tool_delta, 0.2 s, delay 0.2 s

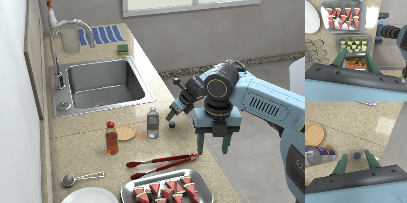R 88 828 1144, -38 87 31, 64 1 77, 54. L 159 592 662, 0 100 0, 100 0 6, 55. Camera 1841, 0 55 83, 100 0 0

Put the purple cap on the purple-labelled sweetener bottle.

R499499503499499500492 L500500500
